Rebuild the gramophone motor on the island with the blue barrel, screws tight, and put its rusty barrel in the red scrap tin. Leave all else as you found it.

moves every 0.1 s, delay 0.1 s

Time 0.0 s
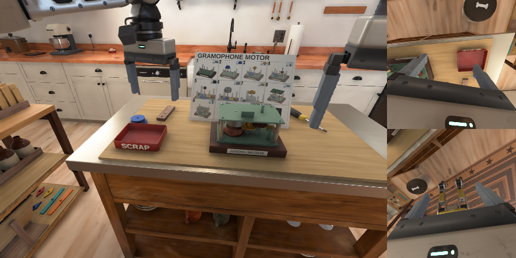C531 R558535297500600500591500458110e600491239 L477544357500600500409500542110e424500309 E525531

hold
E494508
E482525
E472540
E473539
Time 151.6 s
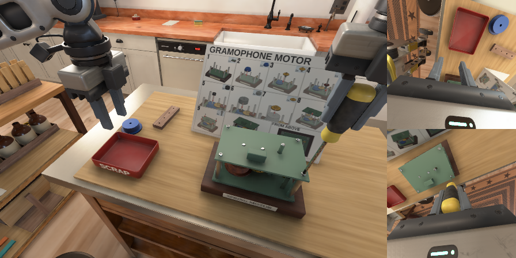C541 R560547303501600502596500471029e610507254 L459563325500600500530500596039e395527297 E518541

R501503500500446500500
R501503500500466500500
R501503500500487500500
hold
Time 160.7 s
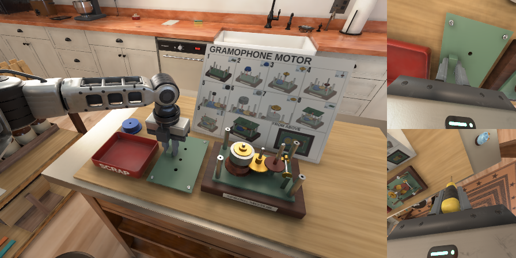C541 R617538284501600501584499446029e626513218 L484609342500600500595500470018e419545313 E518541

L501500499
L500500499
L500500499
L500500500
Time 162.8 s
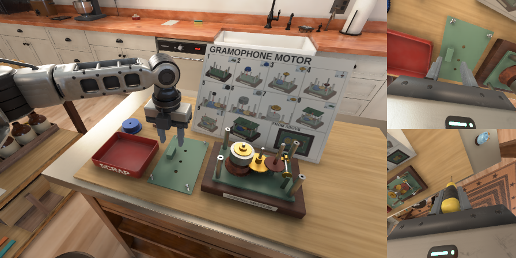C541 R617538284501600501584499446029e626513218 L488591341501600500598500481044e421537315 E518541

L538469487500465501500
L545479485500459500509
L548489484500455500500
L549496483500453500509e545495507
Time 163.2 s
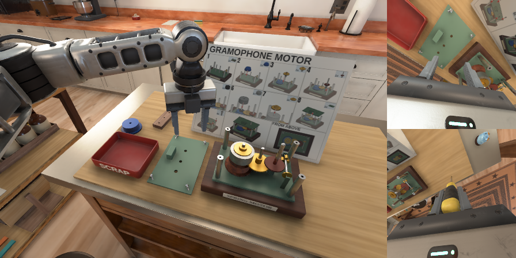C541 R617538284501600501584499446029e626513218 L505580335500600500594500534061e437533320 E518541

L550501483500453500500e545495504
L549505483500454500506
L543517485500460500500
L533529489500468499500
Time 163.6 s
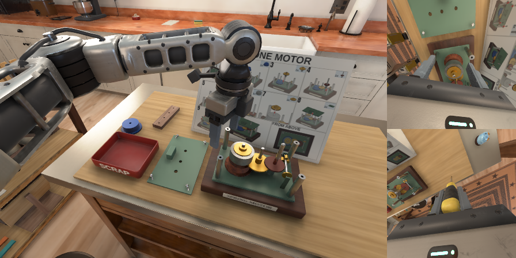C541 R617538284501600501584499446029e626513218 L526581328499600500552500585076e457533321 E518541

L519532494500481499500
L507527498500492499460
L501515499500498499460
L499506499500500500460
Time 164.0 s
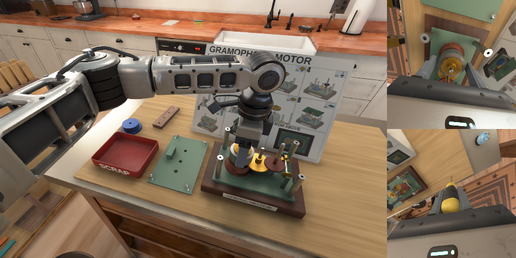C541 R617538284501600501584499446029e626513218 L533592326500600500530500596060e461538320 E518541

L499506500499501501490
L499506500499501500490
L499506500499501500490
hold
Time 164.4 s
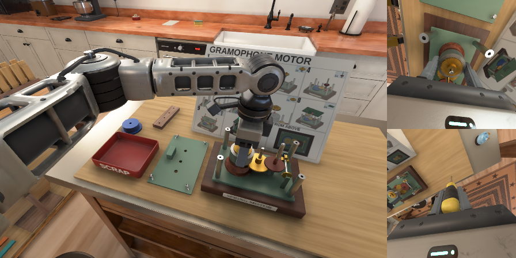C541 R617538284501600501584499446029e626513218 L533592326500600500530499595060e461538320 E518541

hold
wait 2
L500492500
L499477500
L499458500e499477500
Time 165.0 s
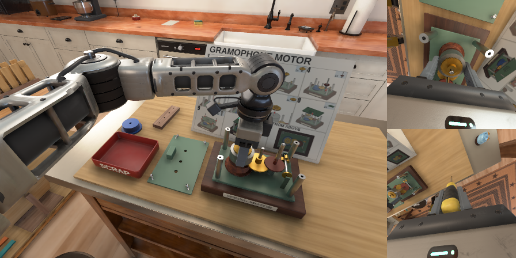C541 R617538284501600501584499446029e626513218 L533590325500600499530501595060e461536320 E518541

L495451502501502500500e496472500
L480464512501509500500
L464485523500517500500
L455496529499521500500
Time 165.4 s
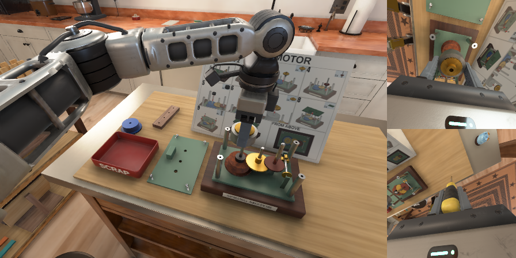C541 R617538284501600501584500446029e626513218 L525574331500600500543500590060e454529321 E518541

L454499529500521500500
L455499527500521500500
L455499527500522500500e465500496
L455499528500522500500e466500494
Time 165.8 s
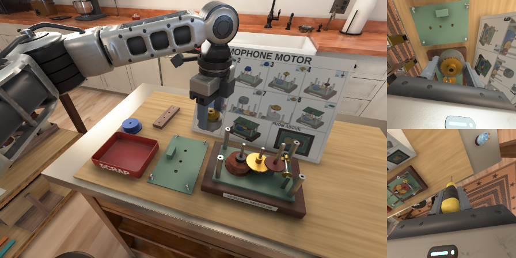C541 R617537284501600501584500446029e626513218 L508574341500600499566500575060e438530320 E518541

L455500529501521500500e471500494
L455503528501521500500e473500493
L456507528500521500500
L458515526500520500500
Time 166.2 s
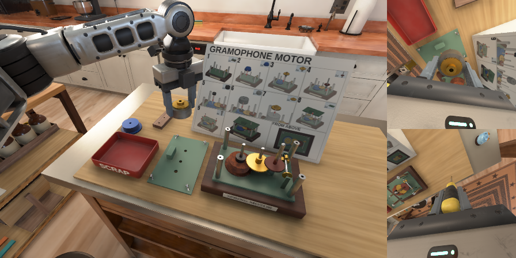C541 R617537284501600501584499446029e626512218 L488574354500600500586500551060e426530317 E518541

L462523524501519500500
L468534519501516501500
L476541514500512501500
L485547509500508500500
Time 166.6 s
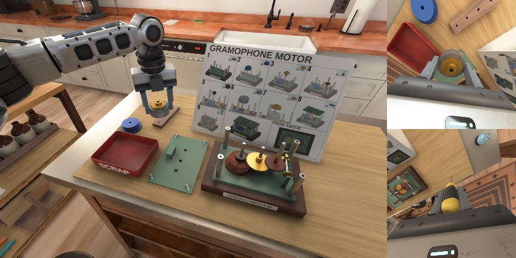C541 R617537284501600501584499446029e626512218 L473586363500600500596500527060e420537314 E518541

L491549506500504500500e499516498
L496544502
L499534500
L500523499
